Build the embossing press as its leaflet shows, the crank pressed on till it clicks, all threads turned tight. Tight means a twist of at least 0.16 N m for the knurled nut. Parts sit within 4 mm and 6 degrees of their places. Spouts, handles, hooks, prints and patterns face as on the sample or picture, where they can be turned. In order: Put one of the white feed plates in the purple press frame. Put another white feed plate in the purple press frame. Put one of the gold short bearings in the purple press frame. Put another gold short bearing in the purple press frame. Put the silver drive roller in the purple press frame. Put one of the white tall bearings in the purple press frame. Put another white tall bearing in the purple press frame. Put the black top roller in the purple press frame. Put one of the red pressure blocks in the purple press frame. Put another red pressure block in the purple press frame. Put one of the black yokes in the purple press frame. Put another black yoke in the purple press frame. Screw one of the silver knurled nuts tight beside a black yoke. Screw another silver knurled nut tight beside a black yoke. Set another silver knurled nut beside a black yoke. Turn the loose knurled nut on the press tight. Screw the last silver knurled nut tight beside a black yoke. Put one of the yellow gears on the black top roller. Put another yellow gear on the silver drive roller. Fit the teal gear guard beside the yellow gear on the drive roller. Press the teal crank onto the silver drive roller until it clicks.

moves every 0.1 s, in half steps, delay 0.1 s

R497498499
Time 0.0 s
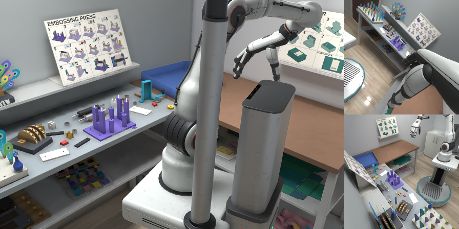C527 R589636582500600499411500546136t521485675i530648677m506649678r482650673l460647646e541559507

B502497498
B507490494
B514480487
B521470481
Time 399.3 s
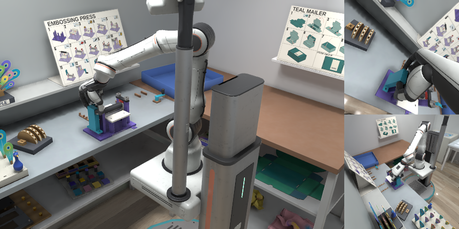C527 R419698624508599510427499569027t523534657i523600660m509564589r486561580l469559572e529593562

R502510499
R500506500
R503498501
hold
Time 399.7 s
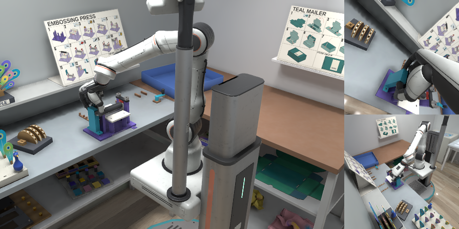C527 R419699624508599511427498569027t523534657i523600660m509564588r486561580l469559572e528593562

hold
R500500500
hold
hold
R502500499
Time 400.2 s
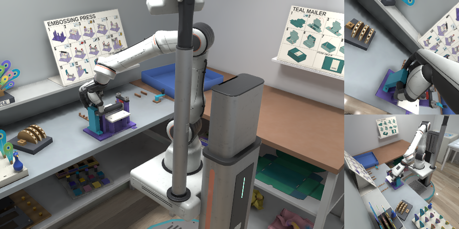C527 R419699624508599510427499569027t523534657i523600660m509564589r486561580l469559572e528593562

R502500499506500493500
R502500499512500488500
R499502498516500486500
R499502498516500486500
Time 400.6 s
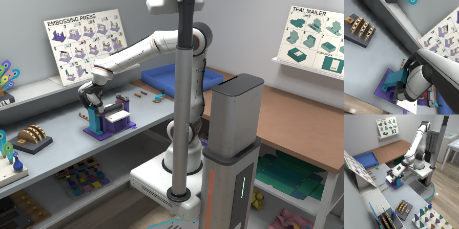C527 R419699624514598516427499569027t523534657i523600660m509564589r486561580l469559572e527593563

R499502498517500484500
R500504500517500484500
R500506500517500484500
R499508498517500484500
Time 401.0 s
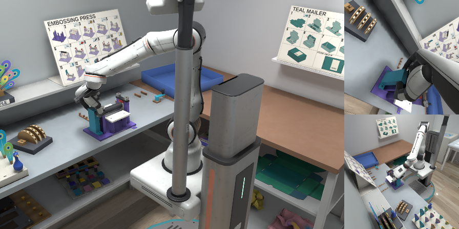C527 R419700625524593528427499569027t523534657i523600660m509564589r486561580l469559572e522592565

R499508498515500484500
R500506500514500487500
R500506500511500491500
R500506500508500494500
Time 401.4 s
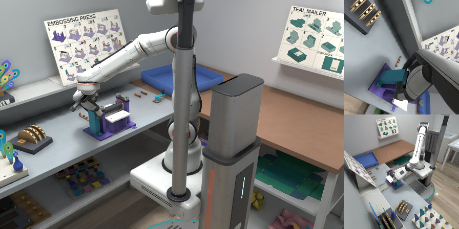C527 R419701625534586538427498568027t523534657i523600660m509564589r486561580l469559572e514593566

R503504501
hold
hold
Rt501510498
R502500499499500498500t501505499i501495499
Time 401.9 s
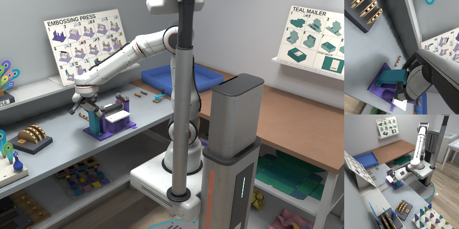C527 R419702625535584540427498568027t523534657i523600659m509564589r486561580l469559572e512593566

R501498497t500500501i500500501
R498494496t499499501i499501502
R498492496t498500502i499501504
R502492499t500498505i499501505
